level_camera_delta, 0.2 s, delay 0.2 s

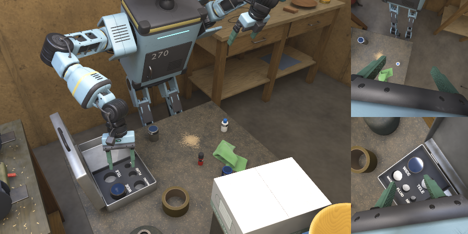R -198 799 675, 5 94 -35, -99 -1 -15, 68. L 261 487 1053, -22 91 36, 85 1 52, 110. Base. Camera 930, 0 65 76, 100 0 0

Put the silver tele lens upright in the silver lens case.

R529497578504490500500 L500500500 B500500500
